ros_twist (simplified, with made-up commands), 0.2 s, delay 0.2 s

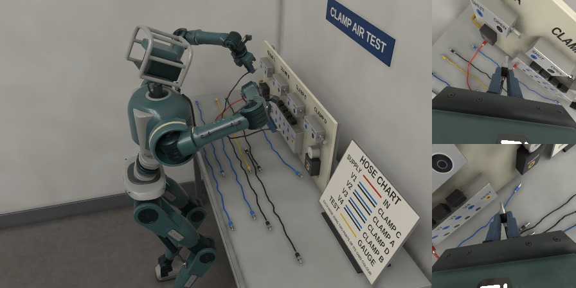R 504 -37 192, 46 -22 -86, -44 -90 0, 14. L 499 293 321, 47 22 -86, 43 -90 0, 14. Base. Camera -64 -1524 1228, 17 80 -58, 97 -23 -4

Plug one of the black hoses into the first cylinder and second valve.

right_twist: {linear: {x: -0.003, y: 0.230, z: -0.045}, angular: {x: 0.00, y: -0.02, z: 0.57}}
right_gripper: {position: 0.000}
left_twist: {linear: {x: -0.011, y: 0.093, z: -0.034}, angular: {x: 0.00, y: -0.01, z: -0.54}}
left_gripper: {position: 0.000}
cmd_vel: {linear: {x: 0.000, y: 0.000}, angular: {z: 0.00}}
